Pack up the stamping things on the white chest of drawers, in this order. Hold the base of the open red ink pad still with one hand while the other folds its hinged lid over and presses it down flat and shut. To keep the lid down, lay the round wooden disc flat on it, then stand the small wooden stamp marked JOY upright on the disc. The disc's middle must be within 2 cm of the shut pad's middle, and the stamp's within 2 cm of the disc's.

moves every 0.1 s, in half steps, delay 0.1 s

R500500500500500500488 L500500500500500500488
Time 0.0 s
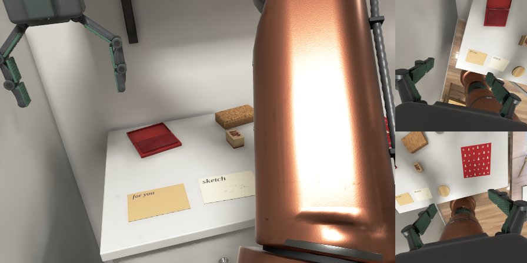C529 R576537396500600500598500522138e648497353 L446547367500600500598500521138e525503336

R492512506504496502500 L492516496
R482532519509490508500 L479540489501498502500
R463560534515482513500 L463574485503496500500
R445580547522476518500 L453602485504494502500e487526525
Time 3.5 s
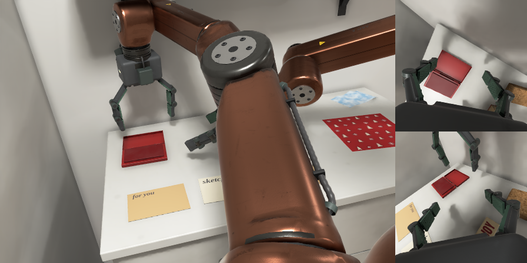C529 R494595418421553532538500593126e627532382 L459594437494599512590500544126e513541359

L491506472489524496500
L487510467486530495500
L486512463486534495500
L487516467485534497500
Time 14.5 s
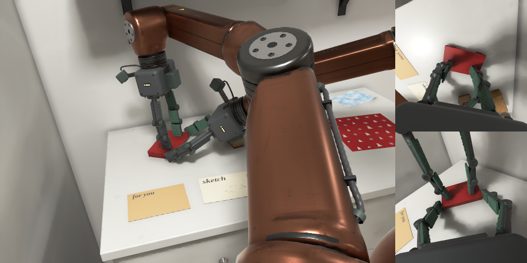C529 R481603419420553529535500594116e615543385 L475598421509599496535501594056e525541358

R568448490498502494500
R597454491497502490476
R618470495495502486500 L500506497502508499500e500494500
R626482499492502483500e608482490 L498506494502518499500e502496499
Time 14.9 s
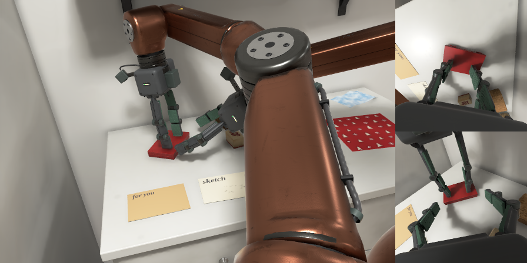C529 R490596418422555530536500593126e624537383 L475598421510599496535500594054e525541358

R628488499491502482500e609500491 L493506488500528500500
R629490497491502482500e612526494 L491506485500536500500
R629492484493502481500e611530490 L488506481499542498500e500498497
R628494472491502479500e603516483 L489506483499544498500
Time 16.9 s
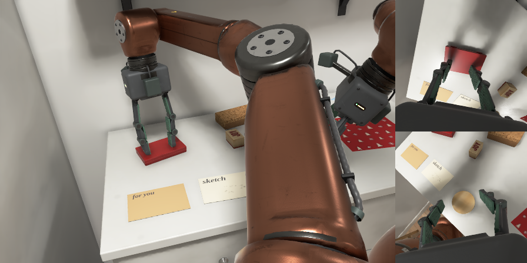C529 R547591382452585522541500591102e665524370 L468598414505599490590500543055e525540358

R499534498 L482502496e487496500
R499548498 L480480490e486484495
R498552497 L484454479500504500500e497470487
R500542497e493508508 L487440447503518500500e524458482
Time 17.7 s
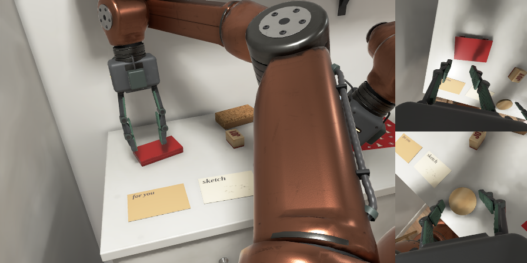C529 R546602382452585522541500591096e663527372 L464588402503600492596499529055e530531354

L476462364503546500500e543452464
L476464364503544500500e533446462
L474468368503542500500e525444460
L476470374503544500500e519450463
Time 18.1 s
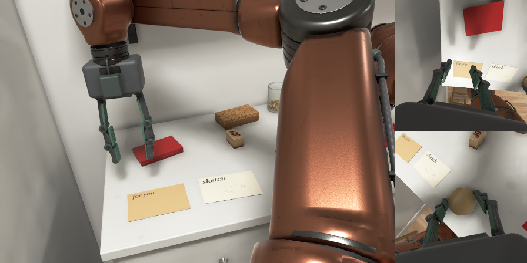C529 R546602382452585521541500591078e663527372 L460582380502600494600498502055e538523348

L478472383503546500500e512466473
R500502500 L479472387503548500500e508474478
L480472386503548500500
L480470382503548500500e497468477
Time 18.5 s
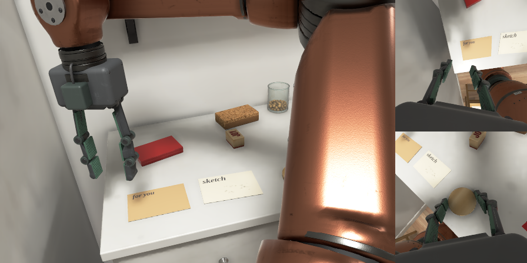C529 R546602382452585522541500591078e663527372 L456577359501600497597499476055e540516342

L478468383503548500500e491466479
L481472396503542500500e488470481
L484478417500532500500e486478488
L491488449500520500500e491490495
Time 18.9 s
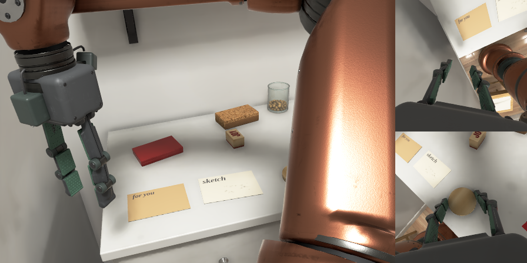C529 R546602382452585522541500591078e663527372 L452572340500600500587500451055e539510338

hold
hold
L499500498
hold
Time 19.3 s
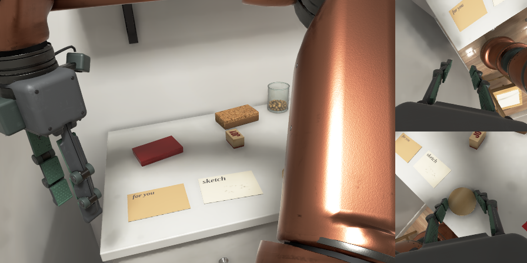C529 R546602382452585522541500591078e663527372 L451571334500600500582500443055e538508337

R500498500
R497474502
R488448504
R458434517501504502500
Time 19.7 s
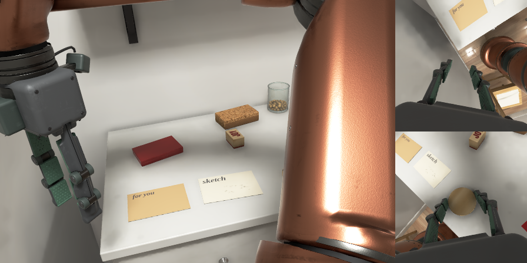C529 R546600382452585521541500591078e663527372 L451571334500600500582500443055e538509337

R422442530500512500500e421468513
R392468543500516500500e386470522 L500500500
R377486550500518500500e367478524
R375498551501518502500e365490521
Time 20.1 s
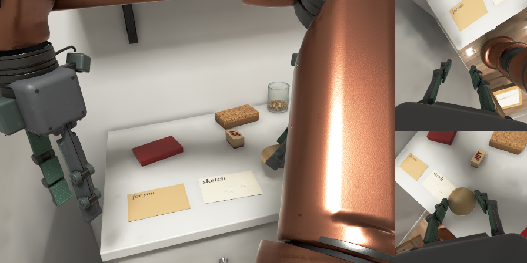C529 R533591387454585524546500589078e653523373 L451571334500600500582500443055e538508337

R374500552502518503500e364494514
R374502552502518503500e366504510
R372502553504516502500e364510504
R374502552503518500500e365518498
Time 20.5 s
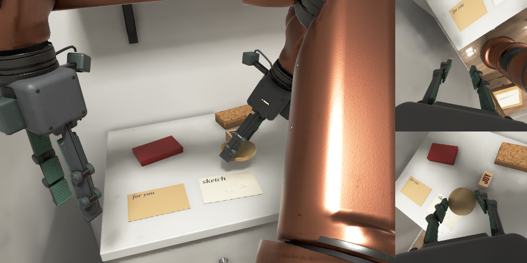C529 R512592396456585528555500584078e630521376 L451571334500600500582500443055e538508337

R372502553501520502500e361524491
R374502552501522502500e360528482
R374502552502522503500e358532473
R374500552504520502500
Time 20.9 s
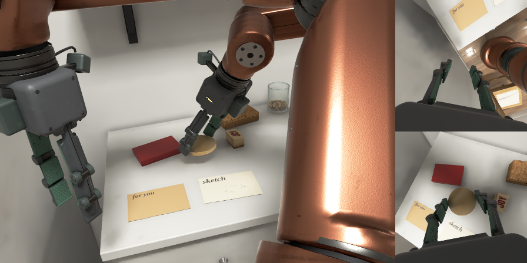C529 R490592405460586533564500577078e606525376 L451571334500600500582500443055e538509337

R378500551504520502500
R393502545504516502500
R417504536502514503500
R452500522
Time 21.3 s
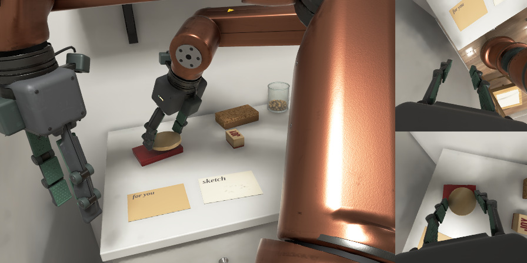C529 R470593413464586537572500570078e581534369 L451571334500600500582500443055e538508337

R477496510
R495498504
hold
hold
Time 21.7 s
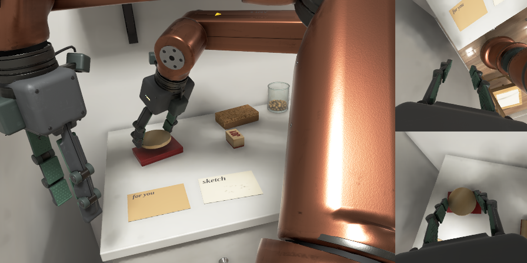C529 R466592415464585539573500568078e573538365 L451571334500600500582500443055e538508337

R501514502
R500526503
R500532503
R498524501
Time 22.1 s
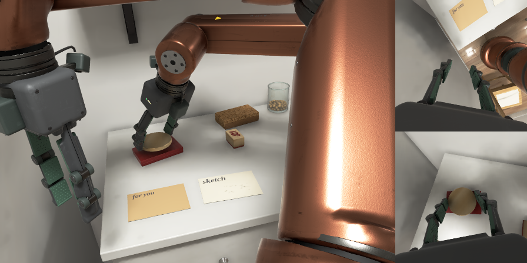C529 R466595415464585539574500568078e573539365 L451571333500600500582500443055e538508337

R500512500
R502506499502500499519
hold
R500502500500500500500
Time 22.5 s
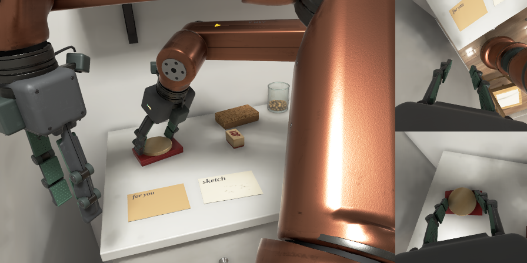C529 R466598416464585539574500568082e573540366 L451571333500600500582500443055e538508337

hold
hold
hold
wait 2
R507474499
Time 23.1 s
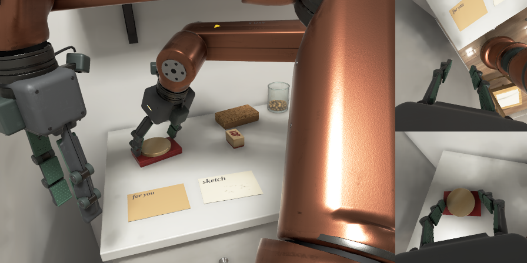C529 R466598416464585539574500568097e573541366 L451571334500600500582500443055e538508337

R517452499500502500500
R549440505500510500500
R583450506500520500460
R614470510500528500460
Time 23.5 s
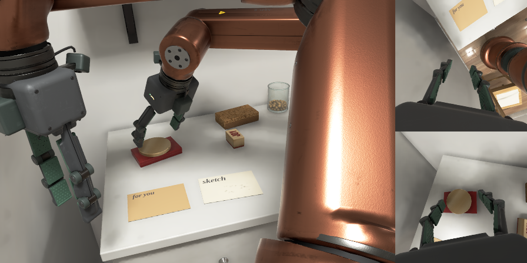C529 R470591416465585540575500566097e575537366 L451571333500600500582500443055e538508337

R627482511500528500460
R631494513499530498463e601438516
R631500513499530498500
R631506513499532498500
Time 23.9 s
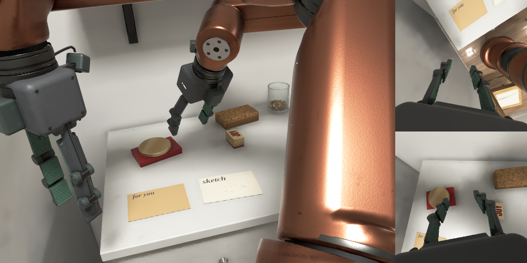C529 R491588418472584546585500552069e592525371 L451571333500600500582500443055e538508337

R627506511499532498500
R607504508499528498500
R583506506499522498500
R549506505
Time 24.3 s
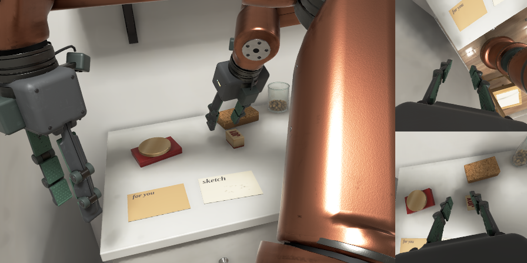C529 R511589420480584550593501537054e607518371 L451571333500600500582500443055e538509337

hold
R506500498499502498500
hold
hold
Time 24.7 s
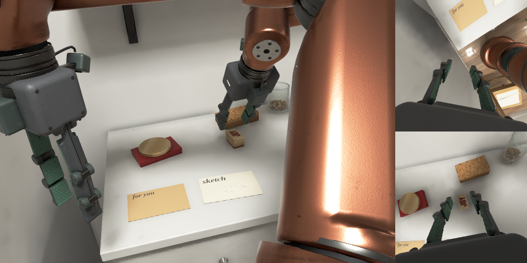C529 R515590420482585550594500533054e611516371 L451571333500600500582500443055e538509337

R502516499
R503530498500502500500
R505546496
R504548495500502500467
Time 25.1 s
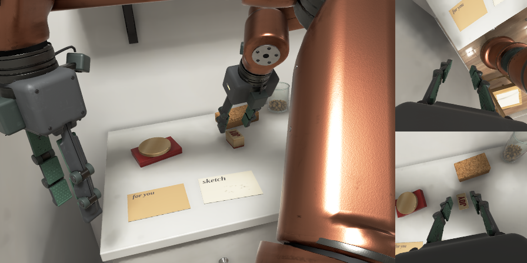C529 R516593420483585550595500532053e610517372 L451571333500600500582500443055e538509337

R504538495500502500500
R503524498
R502510499
hold
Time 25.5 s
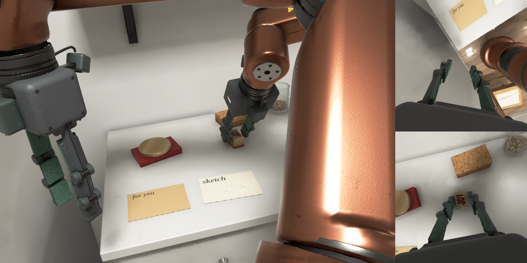C529 R516599420483585550595500531038e610519373 L451571334500600500582500443055e538509337

hold
hold
hold
hold
R497470500e498486491
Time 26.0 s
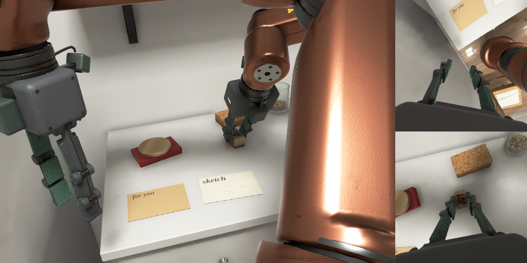C529 R516599420483585551595500531029e610519373 L451571334500600500582500443055e538509337

R489444499500498500500
R460426498500488500500
R428438492500476500500
R394462491500464500500
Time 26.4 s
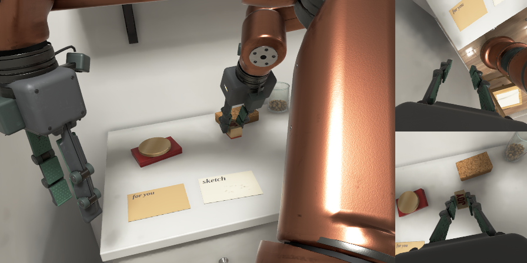C529 R513591419482585550594500535029e609517371 L451571333500600500582500443055e538508337

R373484489500460500500
R366496487501458502500
R366500487501458502500
R367502489502456503500
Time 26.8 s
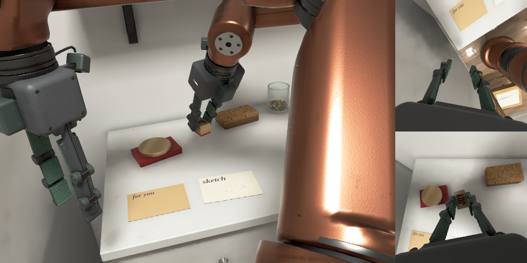C529 R492587418472586544584499555029e597523372 L451571334500600500582500443055e538509337

R370502489502454503500
R387502491502458503500
R410500491501468502500
R445500494501480502500
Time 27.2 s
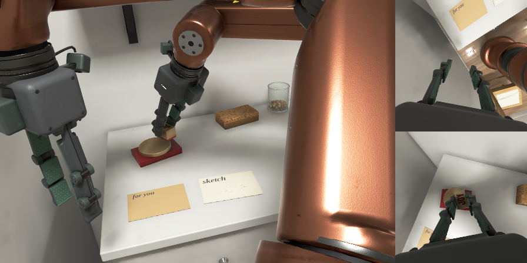C529 R471588416462585535567500574029e582535370 L451571334500600500582500443055e538509337

hold
hold
R500498500501500502500
hold
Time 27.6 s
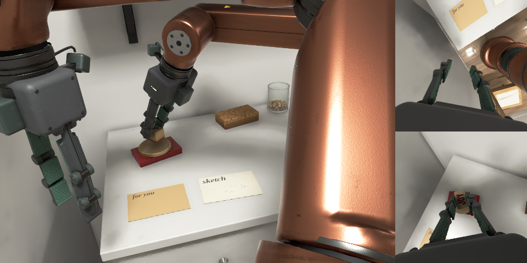C529 R466588415459585533562500578029e576539367 L451571334500600500582500443055e538509337

hold
R496510495
R497522492
R497528492
R499524496
